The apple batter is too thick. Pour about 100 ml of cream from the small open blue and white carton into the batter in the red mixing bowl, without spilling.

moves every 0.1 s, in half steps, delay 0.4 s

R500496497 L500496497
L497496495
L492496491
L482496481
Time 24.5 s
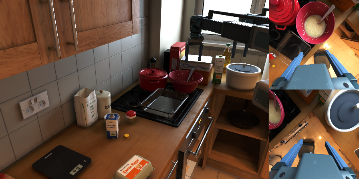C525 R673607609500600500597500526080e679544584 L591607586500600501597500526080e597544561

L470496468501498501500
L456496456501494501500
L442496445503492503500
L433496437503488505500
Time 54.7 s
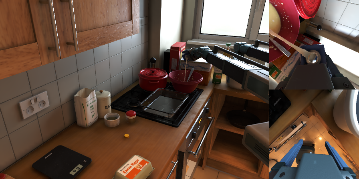C525 R673652609500600500597500526080e679588584 L589610634477534591446418517054e608588552

L500496497502498494500
L501494496502498494500
L500494497502498494500
L501494499502498494500
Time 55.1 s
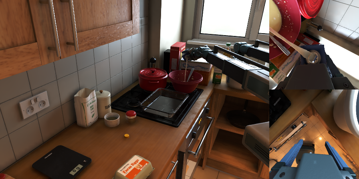C525 R673652609500600500597500526080e679588584 L588610634477534591441420515054e608588552

L501496499501498493500
L501496496501498493500
L500494497502498494500
L500494497502496494500
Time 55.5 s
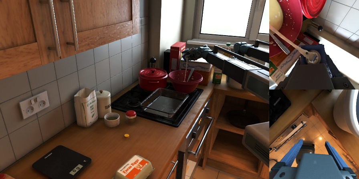C525 R673652609500600500597500526080e679588584 L588610634477534591437423513054e608588552

L500494497502496494500
L503494497502498494500
L501496499501498493500
L500496497501498493500
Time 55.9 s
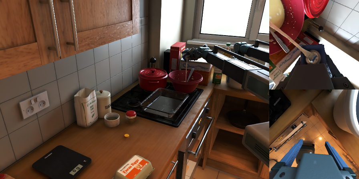C525 R673652609500600500597500526080e679588584 L588610634477534591433426511054e608588552

L500494497502498494500
hold
L501496499497508519500
L501496499488516543500
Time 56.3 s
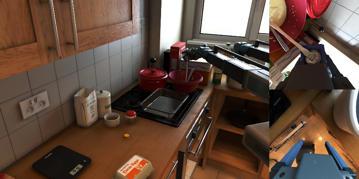C525 R673652609500600500597500526080e679588584 L588611634477534591429430509054e608588552

L500496497485522559500
L501494496484524563500
L500494497484524563500
L501494499485524562500
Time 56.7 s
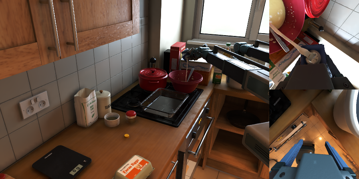C525 R673652609500600500597500526080e679589584 L588610634477534591436424512054e608589552

L501494499486522555500
L500494497488516543500
L500494497493510529500
L503494497495506517500
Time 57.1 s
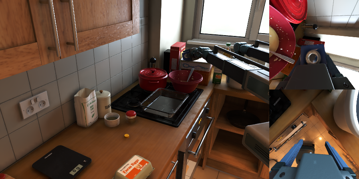C525 R673652609500600500597500526080e679589584 L588610634477534591481407530054e608589552

hold
hold
L500494497500500500500
hold
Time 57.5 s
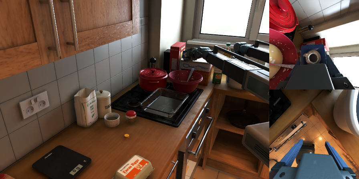C525 R673652609500600500597500526080e679589584 L588610634477534591512408537054e608589552

hold
L497494495499500501500
L492494488499500504500
L483494480498500509500
